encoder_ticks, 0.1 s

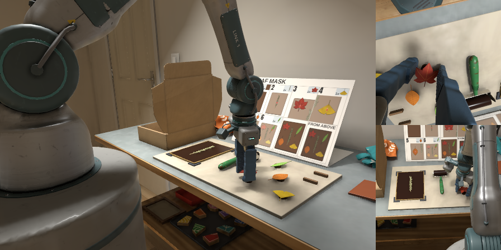R joints 20 47 112 16 19 13, 519 -154 837, 8 7 -99, 75 66 10, 45. Torso joints 243. Base. Camera -199 -444 1176, 81 54 -25, 54 -84 -6
2276,2578,3321,2233,2266,2198,45,243,0,0,2048

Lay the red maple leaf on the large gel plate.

2277,2573,3321,2229,2271,2202,45,243,0,0,2048
